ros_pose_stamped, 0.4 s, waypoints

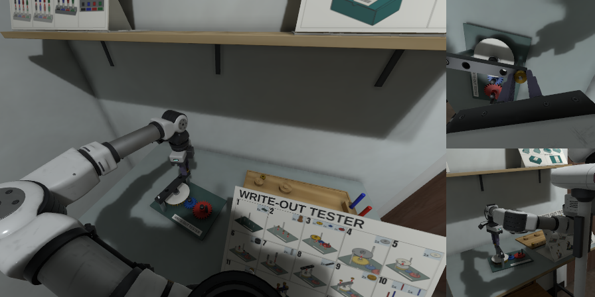R 661 246 1009, 0 0 -100, 100 9 0, 24. Base. Camera 255 15 1474, 77 14 -63, 17 -98 0
pose: {position: {x: 0.6611, y: 0.2457, z: 1.0095}, orientation: {x: 0.676, y: 0.737, z: 0.001, w: 0.000}}
gripper: {position: 0.0243}
base: {forward: 0.0000, left: 0.0000, turn_left: 0.000}

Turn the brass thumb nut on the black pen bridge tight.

pose: {position: {x: 0.6612, y: 0.2448, z: 1.0094}, orientation: {x: 0.936, y: 0.352, z: 0.001, w: 0.001}}
gripper: {position: 0.0000}
base: {forward: -0.0002, left: 0.0000, turn_left: 0.000}
